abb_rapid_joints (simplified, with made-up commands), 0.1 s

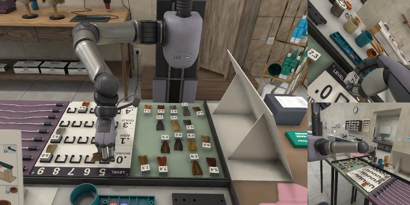R joints 108 56 63 90 -104 -48 43, 602 -246 935, -1 0 -100, 100 -2 -1, 22, tips 13 21 104, 20 56 105, 5 56 105, -9 35 50. Torso joints 753. Base. Camera 1037 -125 1433, -82 0 -58, -1 100 1
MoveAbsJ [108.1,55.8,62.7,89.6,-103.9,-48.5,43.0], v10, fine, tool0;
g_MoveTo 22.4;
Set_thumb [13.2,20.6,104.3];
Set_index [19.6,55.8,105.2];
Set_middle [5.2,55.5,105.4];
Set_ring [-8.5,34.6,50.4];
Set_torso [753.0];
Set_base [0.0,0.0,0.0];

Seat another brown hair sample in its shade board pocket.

MoveAbsJ [107.9,52.8,61.5,84.1,-113.2,-60.5,70.3], v300, fine, tool0;
g_MoveTo 7.7;
Set_thumb [13.7,27.0,103.1];
Set_index [19.8,53.8,104.5];
Set_middle [5.1,52.8,104.6];
Set_ring [-8.5,34.1,50.6];
Set_base [-0.2,-0.2,0.0];
